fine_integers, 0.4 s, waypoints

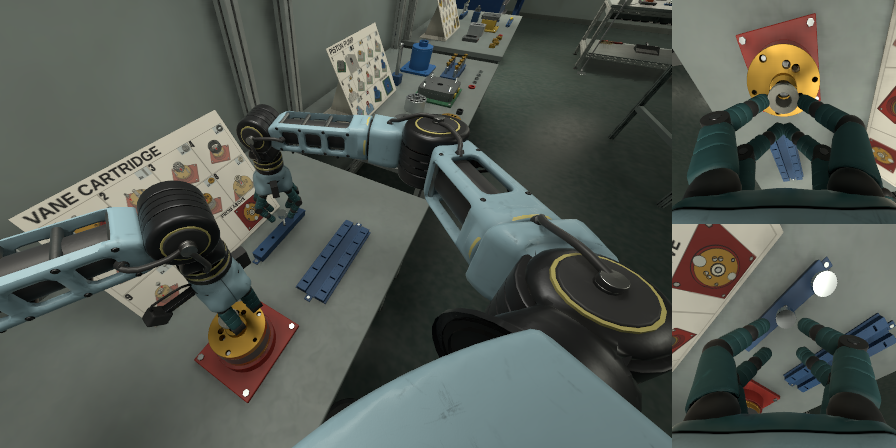R 564 -195 98, 0 0 -100, -33 -94 0, 28, tips 18 -22 131, 19 22 131, -19 22 131, -19 -22 131. L 359 -17 145, 0 0 -100, 98 20 0, 26, tips 18 20 131, 19 -22 131, -19 -6 131, -19 5 131. Base. Camera 118 -46 574, 53 -38 -76, -58 -81 0
56399,-19477,9757,30946,-5252,-58,2794,1842,-2210,13131,1857,2204,13105,-1857,2225,13092,-1857,-2241,13060,35904,-1674,14529,-19912,-24289,-7,2607,1843,2039,13055,1857,-2189,13120,-1857,-569,13107,-1857,500,13107,0,0,0

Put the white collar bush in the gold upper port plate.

56402,-19486,9753,30930,-5249,-54,2848,1843,-2232,13136,1857,2241,13113,-1857,2261,13100,-1857,-2278,13069,35876,-1808,13915,-19918,-24297,11,1107,1843,1042,12747,1857,-418,12531,-1857,1187,12209,-1857,-1185,12215,-1,-1,-1
